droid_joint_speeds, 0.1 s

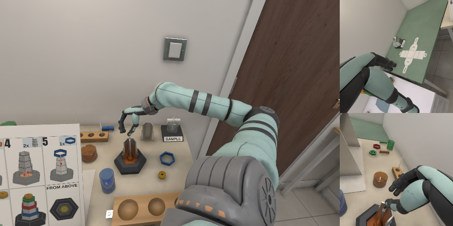R joints -34 74 37 118 111 -58 35, 361 -441 157, 5 45 -89, 99 -13 -1, 15, tips 12 25 104, 20 52 105, 5 52 105. L joints -48 87 94 114 138 -108 50, 307 468 399, 0 0 -100, -100 0 0, 81, tips 13 10 103, 18 -89 104, 3 -90 105. Torso joints 235. Base. Head -67 33. Camera 96 -82 576, 25 -77 -59, -91 -39 12

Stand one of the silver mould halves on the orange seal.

[-0.04, 0.02, 0.10, 0.00, 0.07, -0.06, 0.03, 0.82, -0.005, 0.021, 0.008, 0.000, 0.000, 0.000, 0.000, 0.000, 0.000, 0.00, 0.00, 0.00, 0.00, 0.00, 0.00, 0.00, 0.00, 0.000, 0.000, 0.000, 0.000, 0.000, 0.000, 0.000, 0.000, 0.000, 0.000, 0.000, 0.000, 0.00, 0.00, 0.00]
